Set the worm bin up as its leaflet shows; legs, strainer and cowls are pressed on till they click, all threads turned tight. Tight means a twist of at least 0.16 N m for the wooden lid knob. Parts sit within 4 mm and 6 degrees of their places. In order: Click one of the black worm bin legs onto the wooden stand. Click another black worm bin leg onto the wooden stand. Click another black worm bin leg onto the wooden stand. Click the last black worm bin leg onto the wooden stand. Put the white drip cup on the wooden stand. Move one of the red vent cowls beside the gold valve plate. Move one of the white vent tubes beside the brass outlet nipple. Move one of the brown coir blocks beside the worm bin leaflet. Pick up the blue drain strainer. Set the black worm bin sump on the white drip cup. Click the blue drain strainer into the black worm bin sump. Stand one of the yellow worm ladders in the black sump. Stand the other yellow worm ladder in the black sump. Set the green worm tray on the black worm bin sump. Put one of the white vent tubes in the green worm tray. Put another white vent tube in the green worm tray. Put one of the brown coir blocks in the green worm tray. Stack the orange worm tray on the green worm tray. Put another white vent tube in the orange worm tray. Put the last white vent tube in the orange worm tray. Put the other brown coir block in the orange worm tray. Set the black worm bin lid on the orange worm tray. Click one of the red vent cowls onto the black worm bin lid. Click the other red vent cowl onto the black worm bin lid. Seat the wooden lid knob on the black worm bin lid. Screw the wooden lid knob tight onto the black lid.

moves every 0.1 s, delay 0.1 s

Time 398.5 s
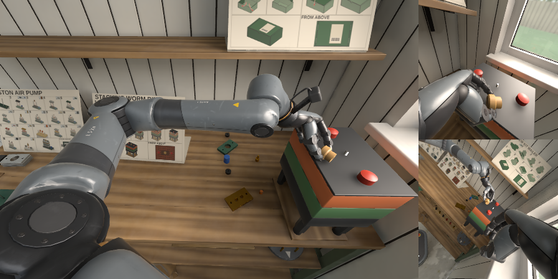C542 R600546239500600500484500599024t516526624i525567624m506567625r487540566e602558151 L574576326546571447430492429016t514478623i525434625m506456567r487460559e445558335 E530542

L501481493515517498500
L501489491519521497500m500499498r500499499
L501494491520521496500
L501497492520521496500
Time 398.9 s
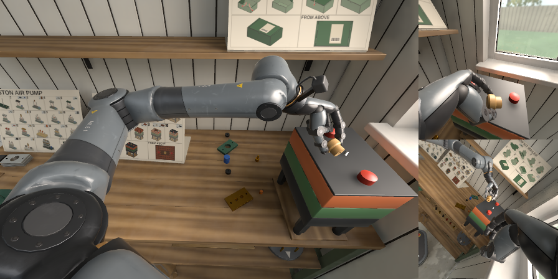C541 R600546239500600500484500599024t516526624i525567624m506567625r487540566e602558151 L574569323536582455415509449016t514478623i525434625m506456564r487458557e447554336 E530542

L501498493520521495500e504494501
L501498494520520494500
L500498496520520494500t509468489r500499500
L501497496521520494500
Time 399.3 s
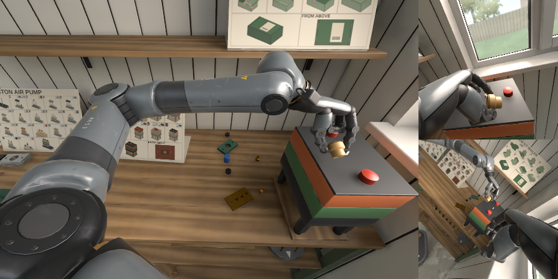C542 R600545239500600500484500599024t516526624i525567624m506567625r487540566e602557151 L574568321531591471405527482017t514478623i525434625m506455564r487458557e449552336 E530542

L501498497521519493500
L501499497520519493500
L501500498520518493500
L502500499520518492500
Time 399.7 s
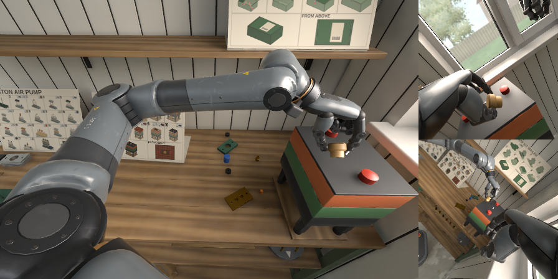C542 R600545239500600500484500599024t516526624i525567624m506567625r487540566e602557151 L575567320535593490409536519017t516478623i525433625m506455564r486457557e450553336 E530542

L502500499520518492500
L502500500520517491500
L502501500520517491500t507469490i497531486
L502501501520517490500e499503500
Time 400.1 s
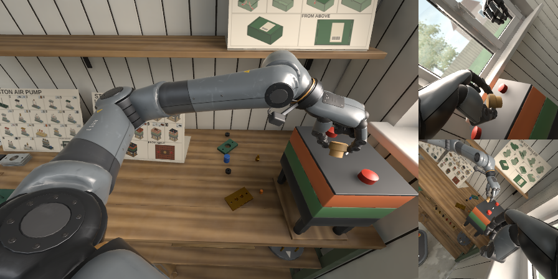C542 R600545239500600500484500599024t516526624i525567624m506567625r487540566e602557151 L576567321546588508423536553017t516478623i525433625m506455564r486457557e451556336 E530542

Re499499499 L503501501520516490500
L503503502518514491500
L502506501516513492500
L501512501512510493500
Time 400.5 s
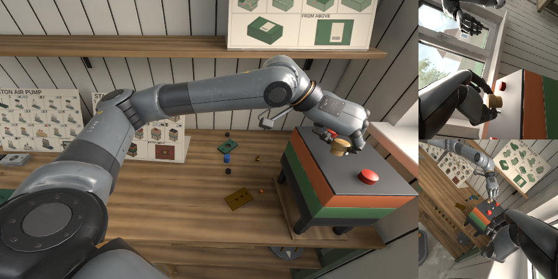C541 R600545239500600500484500599024t516526624i525567624m506567625r487540566e602557151 L578568322561577519442527577017t516478623i525433625m506455564r486457557e450558336 E530542

L502513501508507495500
L501511500505505497500
L500505500
hold
